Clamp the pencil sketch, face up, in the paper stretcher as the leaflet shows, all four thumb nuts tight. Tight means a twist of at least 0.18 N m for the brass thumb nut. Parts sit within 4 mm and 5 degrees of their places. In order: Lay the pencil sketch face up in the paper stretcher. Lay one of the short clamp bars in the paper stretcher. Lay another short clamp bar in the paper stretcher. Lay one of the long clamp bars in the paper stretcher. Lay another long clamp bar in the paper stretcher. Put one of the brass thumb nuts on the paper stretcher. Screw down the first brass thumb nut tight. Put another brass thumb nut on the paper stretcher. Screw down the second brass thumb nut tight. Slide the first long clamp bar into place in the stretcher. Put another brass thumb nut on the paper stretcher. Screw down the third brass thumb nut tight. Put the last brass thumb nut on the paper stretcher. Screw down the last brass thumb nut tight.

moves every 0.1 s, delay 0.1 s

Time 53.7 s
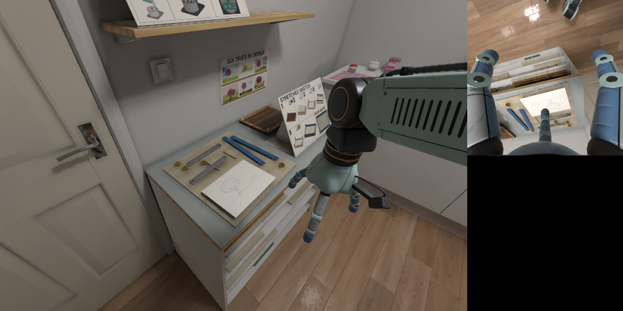C538 R547592319500600499400500502142t500418647i571541647m429541647e552509235

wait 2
R500501500
Re500494502
Re500490503
Re500489503
Re500489504
Re500486504
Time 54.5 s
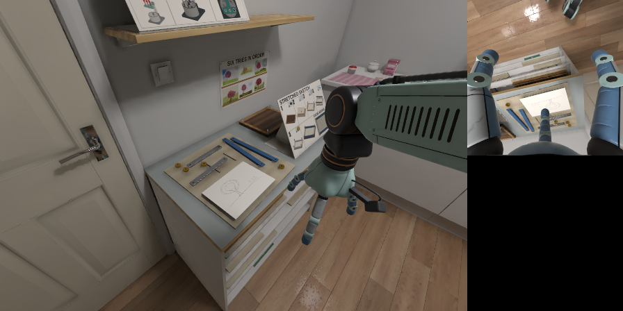C538 R547596319500600499400500502142t500418647i571541647m429541647e551509236

Re500484505
R500501500e499483507
Re499482508
R500501500e499481508
Re499480509
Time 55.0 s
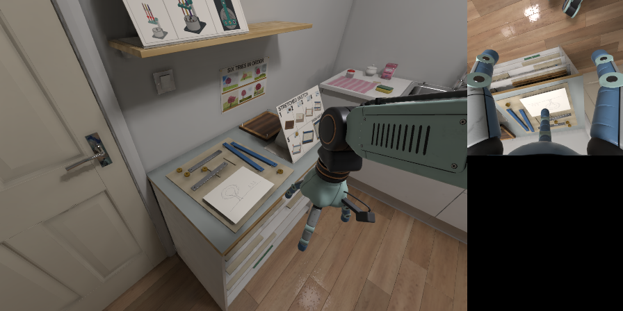C538 R547605320500600499400500502142t500418647i571541647m429541647e551509240

Re499480510
Re499480510
Re499480511
Re499480512
Re499479513
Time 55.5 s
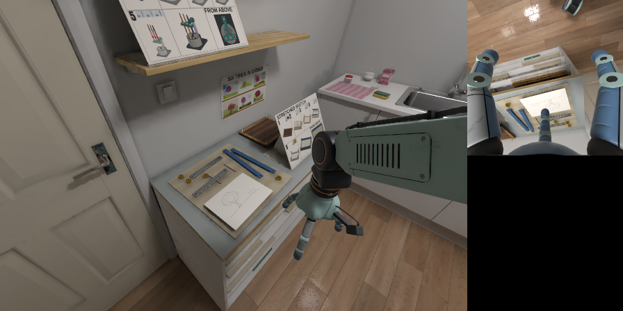C538 R547617321500600499400500502142t500418647i571541647m429541647e551510246

R500500501e499481513
Re499483512
Re499486510
Re499488508
R500499500
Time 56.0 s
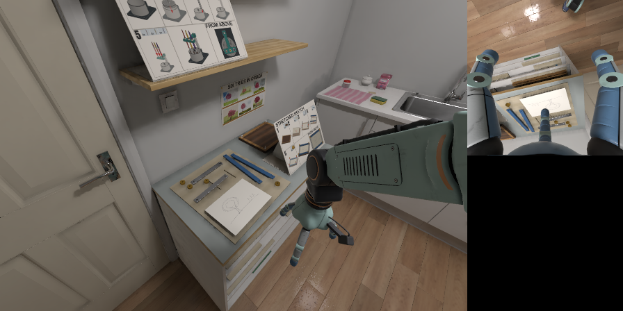C538 R547627321500600499400500502142t500418647i571541647m429541647e551511253

Re500494504
hold
hold
hold
hold
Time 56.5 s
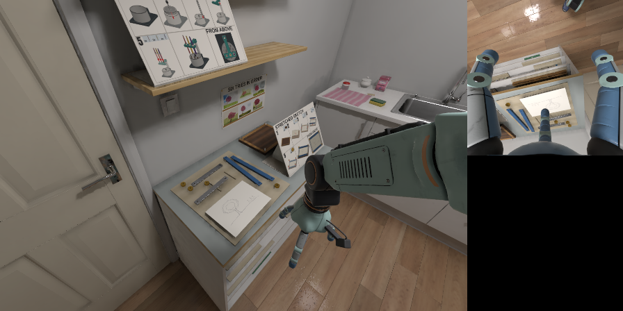C538 R547630321500600499400500502142t500418647i571541647m429541647e551511256

hold
hold
B501499501
B504497505
B508493511
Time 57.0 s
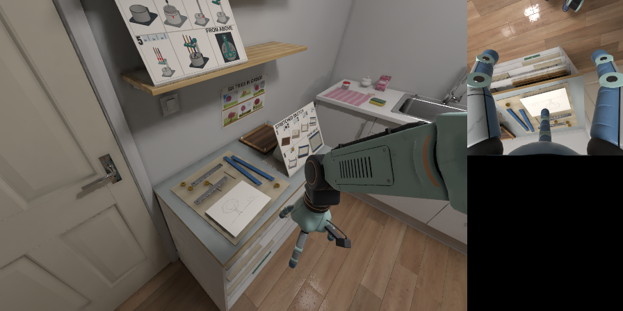C538 R547630322500600499400500502142t500418647i571541647m429541647e551511256

B512488516
B516485522
B520481527
B523478532
B527476536
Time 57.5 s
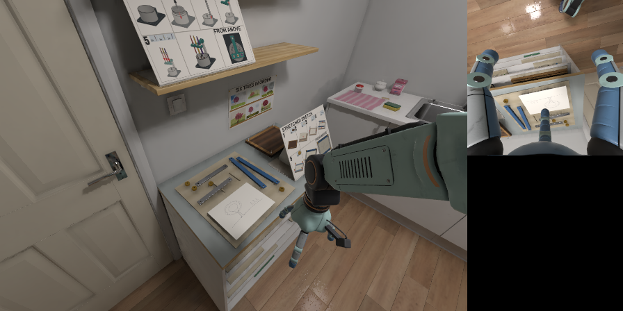C538 R547630322500600499400500502142t500418647i571541647m429541647e552511257

B530473540
B533471544
B535469547
B538467550
B539465552
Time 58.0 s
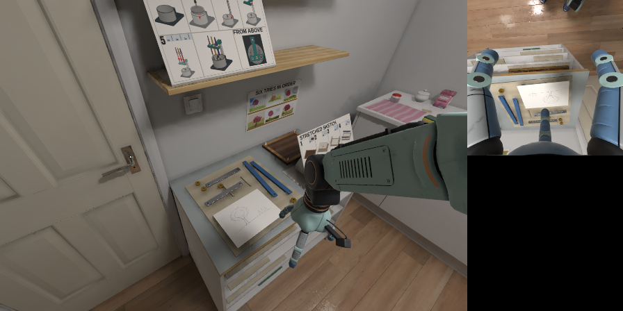C538 R547630322500600499400500502142t500418647i571541647m429541647e551511256

B540465554
B541464555
B542464556
B541464555
B540464554
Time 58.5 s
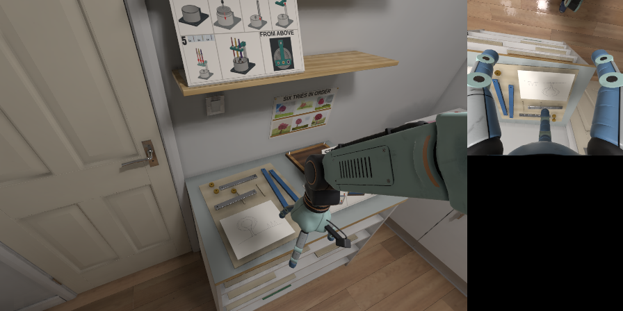C538 R547630322500600499400500502142t500418647i571541647m429541647e551511256

B540465553
B539466551
B536468548
B534470545
B531472541
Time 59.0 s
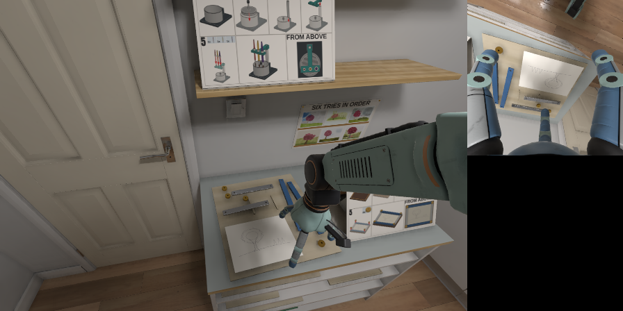C538 R547630322500600499400500502142t500418647i571541647m429541647e550511255

B528475538
B524478534
B521481529
B517484523
B513487519
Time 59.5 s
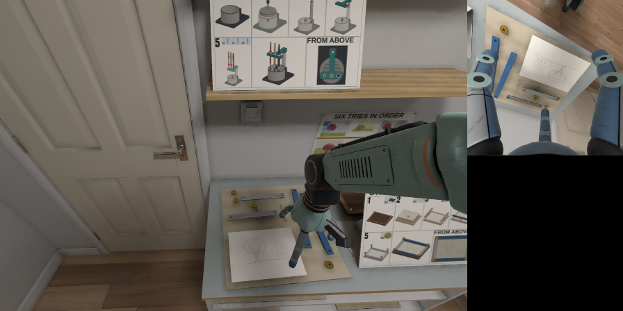C538 R547630322500600499400500502142t500418647i571541647m429541647e550511255

B509491513
B506495507
hold
hold
hold
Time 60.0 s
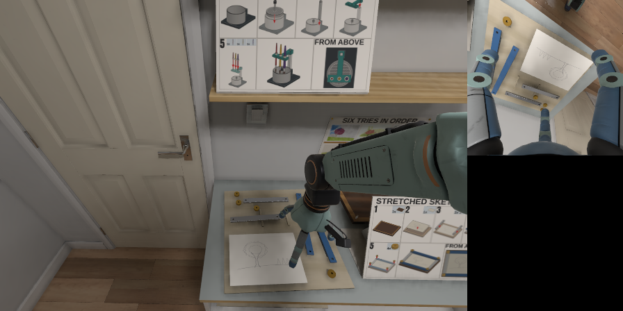C538 R547630322500600499400500502142t500418647i571541647m429541647e551511255

hold
hold
hold
hold
hold
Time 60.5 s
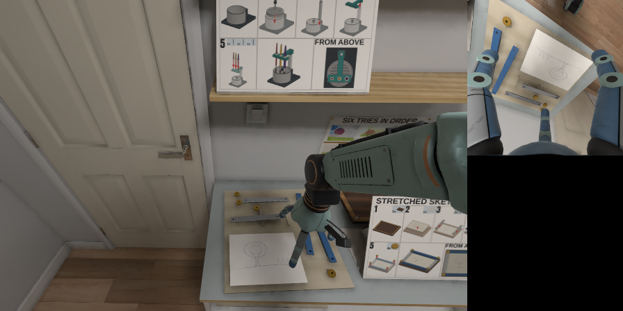C538 R547630322500600499400500502142t500418647i571541647m429541647e551511256

R496503496498499499500t500509500i492495500m508495500
R491507491495498498500t500512500i490494500m510494500
R484514482490496496500t500511500i490495500m510495500
R477520475486494493500t500508499i491495499m509495499
R472524471483492488500t500506500i491495500m509495500
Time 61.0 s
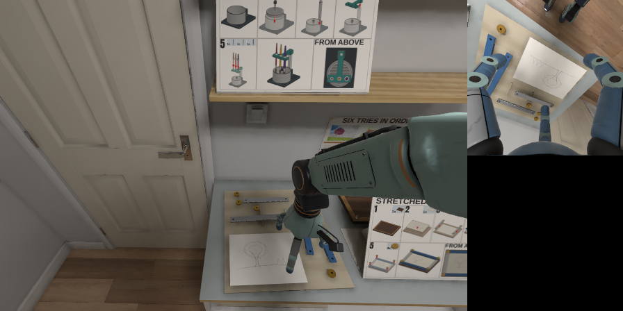C538 R542634316505599489400504497123t500430647i560535647m440535647e549512259

R470526472482491483500t500505500i491494500m509494500
R467529480483491478500t500506500i490494500m510494500
R466529490487491474500t500507500i490494500m510494500
R463529503494491472500t500508500i490495500m510495500
R462528513500491473500t500508500i490494500m510494500
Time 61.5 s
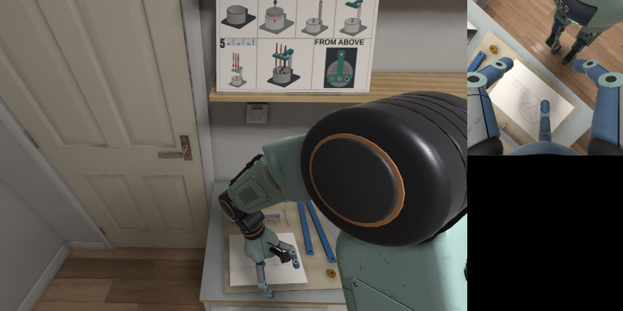C538 R526648305546582466411539476094t500440647i546526647m454526647e530524281

R461526521506493477500t500508500i490494500m510494500
R461523526511495481500t500508500i490494500m510494500
R460522528514496484500t500509500i489494500m511494500
R460522529516497487500t500511500i489494500m511494500
R460521528517498490500t500512500i489494500m511494500
